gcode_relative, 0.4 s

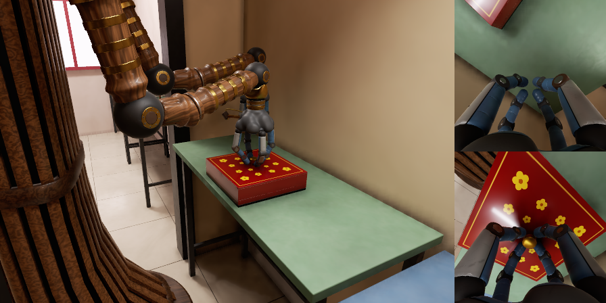R 533 -10 86, 0 0 -100, 100 1 0, 30, tips 0 -26 177, 24 0 178, 0 24 178, -26 0 178. L 650 279 121, 0 0 -100, -99 -14 0, 22, tips 0 21 179, 20 0 179, 0 -21 179, -20 0 179. Camera 164 -877 476, 28 89 -36, 95 -30 0

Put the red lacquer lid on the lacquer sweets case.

T1 G91 G1 X0.0 Y-0.1 Z1.6 A0.0 B0.0 C0.0 S40.5
T1 M100 (thumb) 0.0 -1.7 1.6
T1 M100 (index) 2.7 0.0 0.4
T1 M100 (middle) 0.0 2.6 0.4
T1 M100 (ring) -1.9 0.0 0.2
T2 G91 G1 X0.0 Y0.0 Z0.0 A0.0 B0.0 C0.0 S21.9
